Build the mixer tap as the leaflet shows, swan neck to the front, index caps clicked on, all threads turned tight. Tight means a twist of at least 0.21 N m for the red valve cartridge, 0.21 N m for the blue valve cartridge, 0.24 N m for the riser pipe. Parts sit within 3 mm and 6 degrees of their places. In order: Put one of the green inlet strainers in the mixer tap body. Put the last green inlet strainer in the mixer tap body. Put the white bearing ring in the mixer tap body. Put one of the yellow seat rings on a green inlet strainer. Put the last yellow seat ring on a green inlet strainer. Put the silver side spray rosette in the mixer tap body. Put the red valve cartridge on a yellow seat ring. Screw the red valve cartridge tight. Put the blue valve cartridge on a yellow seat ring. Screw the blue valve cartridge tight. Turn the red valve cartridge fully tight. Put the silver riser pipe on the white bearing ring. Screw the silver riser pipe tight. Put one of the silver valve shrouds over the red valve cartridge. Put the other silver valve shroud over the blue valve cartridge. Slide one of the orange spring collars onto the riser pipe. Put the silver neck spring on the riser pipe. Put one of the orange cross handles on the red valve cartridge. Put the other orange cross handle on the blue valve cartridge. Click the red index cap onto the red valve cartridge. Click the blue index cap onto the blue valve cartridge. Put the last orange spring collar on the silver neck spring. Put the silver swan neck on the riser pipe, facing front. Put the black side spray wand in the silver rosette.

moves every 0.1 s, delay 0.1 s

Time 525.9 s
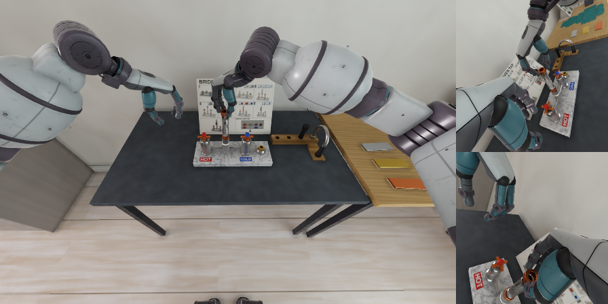C549 R498587377498600503435496576024t520533653i534576654m509579655e622560317 L451584359500600499432499427040t521472653i534412655m509412655e355576273 E500550

R501501502
hold
R499501501
R499502500
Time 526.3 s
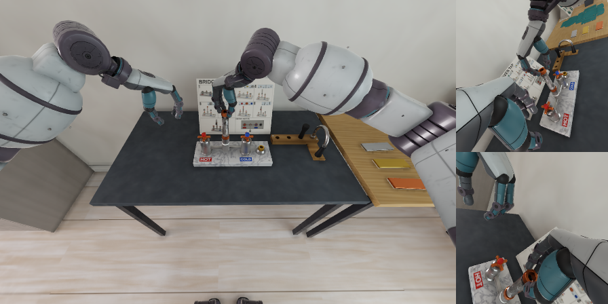C549 R499587378498600503435496576024t520533653i534576654m509579655e622561316 L451584359500600499432499427040t521472653i534412655m509412655e355576273 E500550

Rt502509498m500494498
hold
hold
hold
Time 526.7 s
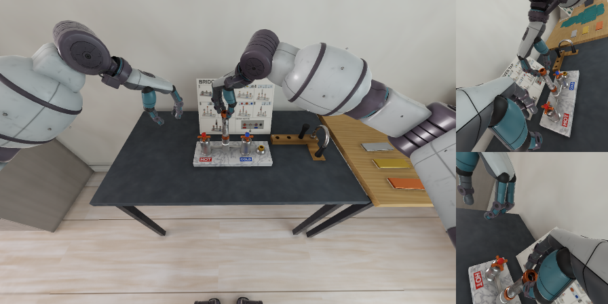C549 R499588378498600503435496576024t521533653i534576654m509579654e622561316 L451584359500600499432499427040t521472653i534412655m509412655e355576273 E500550

hold
R500502500
R500505500
R500507500
R500506500t500506499m500496499
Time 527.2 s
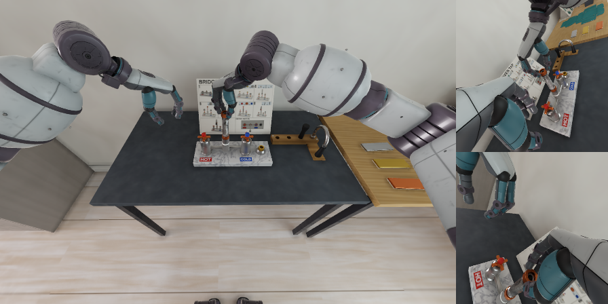C549 R499589378498600503435496576024t521533653i534576654m509579654e622561316 L451584359500600499432499427040t521472653i534412655m509412655e355576273 E500550

R500504500t500502500i500499500m500499500
Rt500499500i500501500m500501500
hold
Rt500499500i500501500m500501500
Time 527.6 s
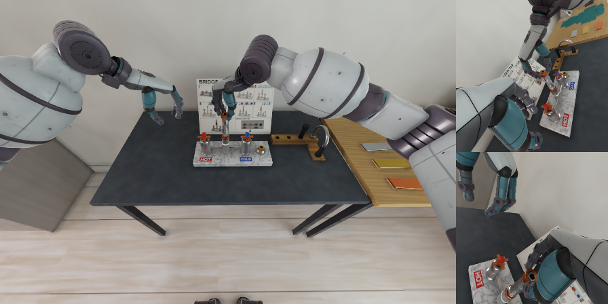C549 R499591378498600503435496576027t521532653i534577654m509580655e622562316 L451583359500600499432499427040t521472653i534412655m509412655e355576273 E500550

Ri500501500m500501500
Rt500497500i500504500m500503500
Rt500493500i500509500m500508500
Rt500494500i500509500
Rt500498500
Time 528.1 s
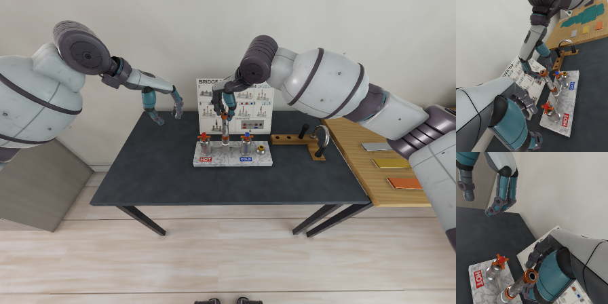C549 R499591378498600503435496576034t521528653i534581654m509584655e622562316 L451584359500600499432499427040t521472653i534412655m509412655e355576273 E500550

Rt500501500i500503500
Rt500502500
R500499500
R500495500
R500489500
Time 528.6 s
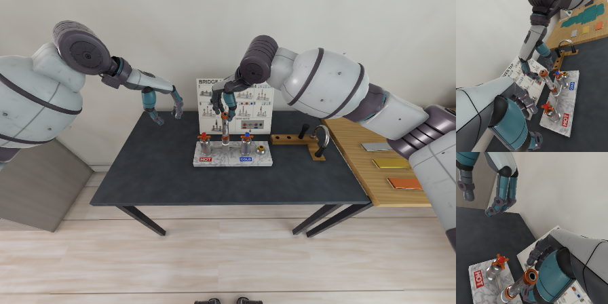C549 R499591378498600503435496576041t521527653i534588654m509589655e622562316 L451584359500600499432499427040t521472653i534412655m509412655e355576273 E500550

R503480500500499500500e502486502
R510475501500498499500t500502500i500499500m500497499
R527485503499494499500t500501500i500501500m500499499
R543499505499491500500t500505499i500499500m500497499
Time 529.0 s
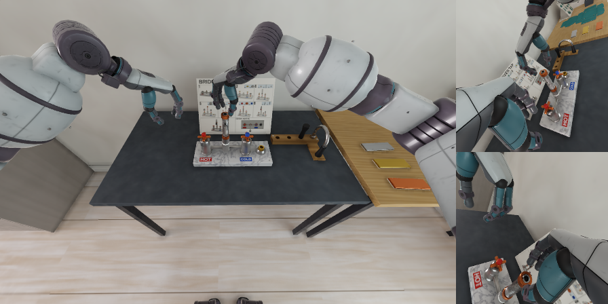C549 R500583378498600503434496575040t521527653i534588654m509588655e624557316 L451583359500600499432499427040t521472653i534412655m509412655e355576273 E500550

R554510506499489500500t500501500m500499500
R556512506500489500500i500501500m500501500
R555512505499489500500t500503500i500499500m500499500e532502470
R554512505499489500500t500500501m500499500e528500472
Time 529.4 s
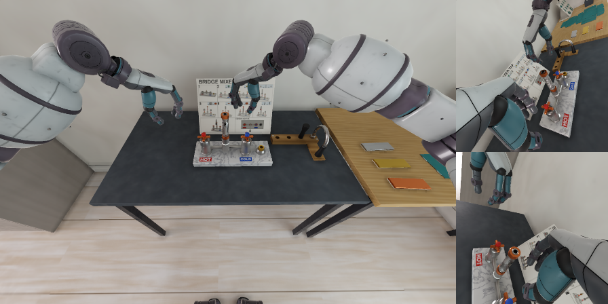C549 R520585381498600503424497564037t521530653i534587654m509586654e637559306 L451583359500600499432499427040t521472653i534412655m509412655e355576273 E500550

R553512506499488500500t500501500i499500500m501500500e524501474
R554513506499488500500t500504499i500498500m500499500e520502476
R554512506499489500500t500500499
R554513506499489499500t500499500
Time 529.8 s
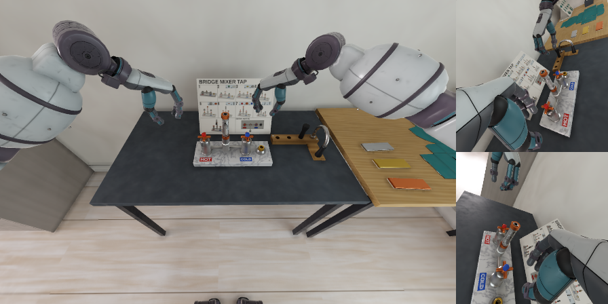C549 R543590384498600502414497550035t521532653i533587654m509586654e648560295 L451584359500600499432499427040t521472653i534412655m509412655e355576273 E500550

R554513506500489499500m500500501
R554513506500489499500
R553512506499489499500e508499490
R553512506499488499500e506498492
